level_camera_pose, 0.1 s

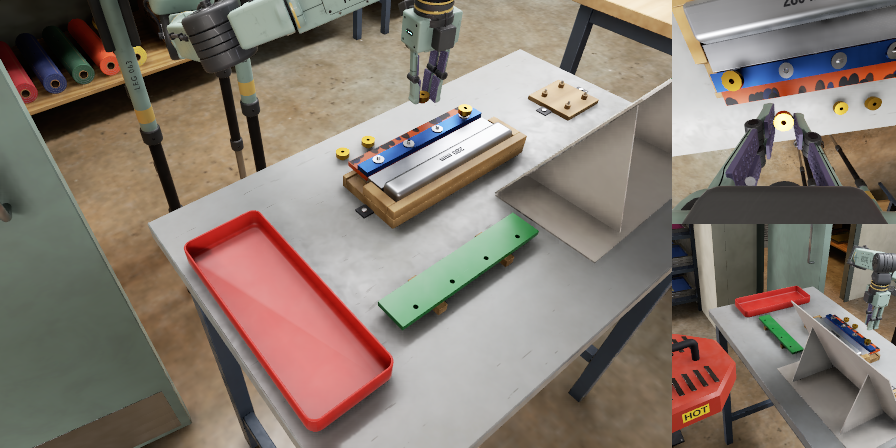R 152 510 814, 0 100 -1, -89 0 -45, 24. Base. Camera 603, -1 73 69, 100 1 0
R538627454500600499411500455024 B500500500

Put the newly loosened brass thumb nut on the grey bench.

R536629459500600500400500500015
